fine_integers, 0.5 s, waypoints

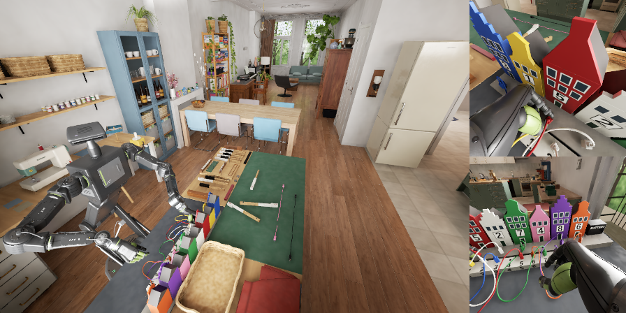R 517 -284 115, 28 54 -79, 90 -44 1, 10, tips 15 29 124, 15 65 125, 6 44 74, -10 40 66, -21 39 60. L 672 -25 58, 27 -48 -84, -62 -75 23, 0, tips -3 -37 122, 17 -46 124, 7 -45 62, -11 -43 56, -22 -42 51. Base. Camera 1184 -753 1077, -27 82 -51, 95 30 -2
51699,-28438,11480,-22843,-14288,-7890,997,1486,2921,12421,1530,6457,12512,635,4378,7382,-988,4006,6630,-2100,3891,5987,67153,-2524,5816,25525,-8303,5890,0,-272,-3747,12168,1749,-4587,12381,668,-4504,6241,-1054,-4277,5606,-2224,-4160,5115,0,0,0

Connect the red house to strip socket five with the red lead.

51789,-28451,11426,-22845,-14278,-7880,1008,1443,2930,12397,1518,6439,12506,610,4403,7328,-993,4018,6568,-2076,3881,5994,66535,-2597,5451,25857,-9429,8964,342,1790,-3414,12401,1546,-6236,12515,570,-4347,7388,-1044,-4029,6509,-2110,-3960,5836,4,1,1
